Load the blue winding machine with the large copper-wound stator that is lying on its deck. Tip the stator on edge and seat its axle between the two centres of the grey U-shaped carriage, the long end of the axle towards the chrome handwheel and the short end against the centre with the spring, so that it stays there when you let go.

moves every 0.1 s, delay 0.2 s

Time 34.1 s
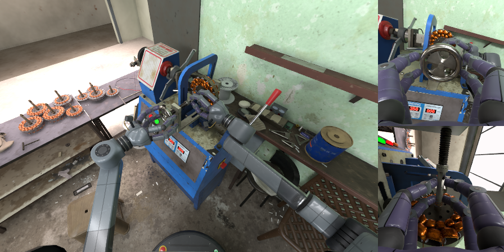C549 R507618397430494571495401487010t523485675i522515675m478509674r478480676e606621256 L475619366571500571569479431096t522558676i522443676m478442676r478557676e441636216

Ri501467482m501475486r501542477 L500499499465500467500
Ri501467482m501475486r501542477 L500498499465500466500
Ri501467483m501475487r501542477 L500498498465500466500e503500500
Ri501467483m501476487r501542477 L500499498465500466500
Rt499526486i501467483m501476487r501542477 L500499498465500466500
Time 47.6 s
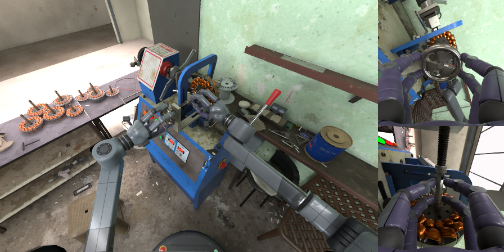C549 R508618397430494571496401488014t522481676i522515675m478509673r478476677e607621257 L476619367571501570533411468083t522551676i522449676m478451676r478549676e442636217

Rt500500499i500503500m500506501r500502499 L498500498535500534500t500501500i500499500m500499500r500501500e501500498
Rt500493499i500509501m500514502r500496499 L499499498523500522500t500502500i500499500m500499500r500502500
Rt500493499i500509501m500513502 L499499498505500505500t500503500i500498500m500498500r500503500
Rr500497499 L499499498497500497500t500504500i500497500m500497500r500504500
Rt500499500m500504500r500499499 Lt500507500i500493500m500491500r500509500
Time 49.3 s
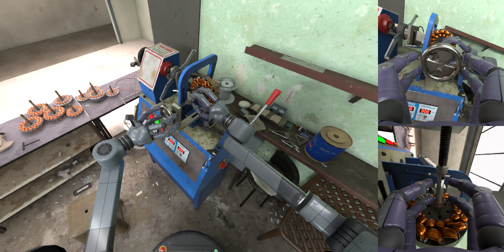C549 R508619398430494571495401487034t522473675i522526676m478526676r478473676e606621257 L476620368571500570567470432101t522560676i522440676m478439676r478560676e441636217

R505500494 L493500493497500497500i500495500
R509499491m500507500r500492500 L488500488495500495500
R515498484r500497500 L482499482493500493500
R521497477 L477499477493500492500
R527496471 L476500475493500493500
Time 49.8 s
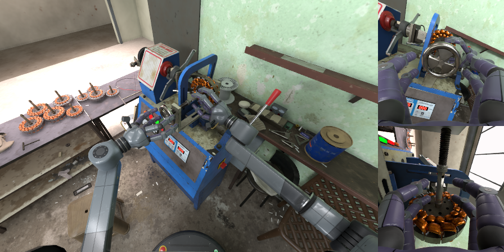C549 R511619395430495571495401487053t522464676i522536676m478536676r478464676e609620254 L472620365571500571566464434112t522565676i522435676m478435676r478565676e440635214

R531494468 L477500477494500494500e497494481
R530494469 L483499483496500496500e500496487
R525495473 L490500491497500497500e500497493
R518497482 L496500497
R510498490
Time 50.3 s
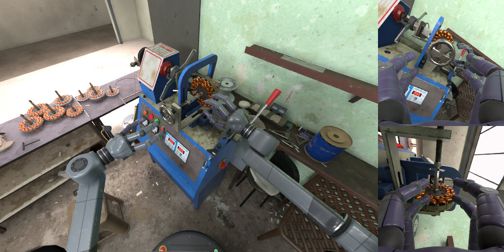C549 R525616380430495571494401488054t522463676i522537676m478536676r478463676e620614238 L461619353571500571561448440112t522566676i522434676m478434676r478565676e438632204

R504499496
hold
hold
hold
hold
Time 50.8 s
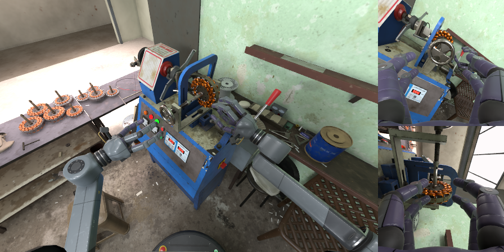C549 R531615375430495571495401487054t522463676i522537676m478536676r478463676e623611231 L460620352571500571560447440112t522566676i522434676m478434676r478565676e438632203

hold
hold
hold
hold
hold
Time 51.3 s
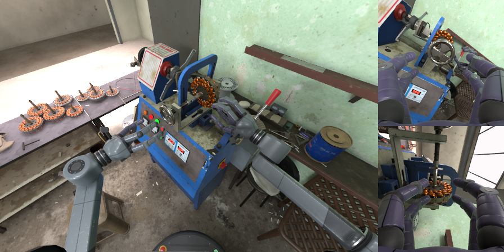C549 R531615375430494571495401487054t522463676i522537676m478536676r478463676e623611231 L460620352571500571560447440112t522566676i522434676m478434676r478565676e438632203

hold
hold
hold
hold
hold
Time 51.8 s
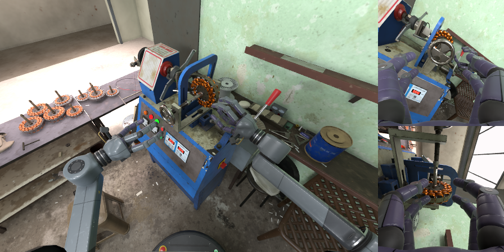C549 R531615375430494571495401487054t522463676i522537676m478536676r478463676e623611231 L460620352571500571560447440112t522566676i522434676m478434676r478565676e438632203

done
